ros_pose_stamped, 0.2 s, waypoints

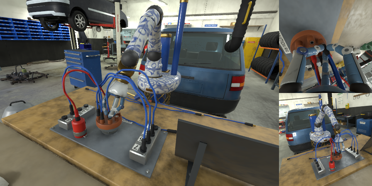R 668 14 127, 41 -17 -90, 82 -36 44, 11, tips 0 -13 144, 12 5 144, -13 7 145. Base. Camera 1044 318 432, -84 -37 -39, -42 91 3
pose: {position: {x: 0.6678, y: 0.0139, z: 0.1272}, orientation: {x: 0.815, y: 0.533, z: 0.127, w: 0.188}}
gripper: {position: 0.0109}
thumb: {thumb_x: 0.0000, thumb_y: -0.0127, thumb_z: 0.1442}
index: {index_x: 0.0118, index_y: 0.0051, index_z: 0.1440}
middle: {middle_x: -0.0130, middle_y: 0.0069, middle_z: 0.1448}
base: {forward: 0.0000, left: 0.0000, turn_left: 0.000}

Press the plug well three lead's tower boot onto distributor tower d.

pose: {position: {x: 0.6680, y: 0.0139, z: 0.1260}, orientation: {x: 0.815, y: 0.533, z: 0.127, w: 0.187}}
gripper: {position: 0.0142}
thumb: {thumb_x: 0.0000, thumb_y: 0.0080, thumb_z: 0.1314}
index: {index_x: -0.0172, index_y: -0.0099, index_z: 0.1220}
middle: {middle_x: 0.0160, middle_y: -0.0091, middle_z: 0.1218}
